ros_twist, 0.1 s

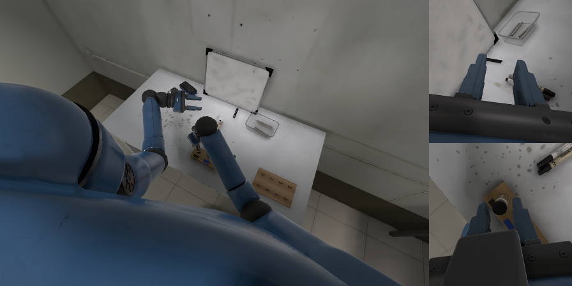R 426 258 913, 20 33 -92, 85 -53 -1, 34. L 595 330 953, 52 -79 -33, -82 -36 -44, 39. Base. Camera 91 26 1603, 45 19 -87, 40 -92 0

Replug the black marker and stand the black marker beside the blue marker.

right_twist: {linear: {x: 0.006, y: -0.008, z: 0.140}, angular: {x: 0.00, y: 0.00, z: 0.00}}
right_gripper: {position: 0.034}
left_twist: {linear: {x: 0.000, y: 0.000, z: 0.000}, angular: {x: 0.00, y: 0.00, z: 0.00}}
left_gripper: {position: 0.039}
cmd_vel: {linear: {x: 0.000, y: 0.000}, angular: {z: 0.00}}
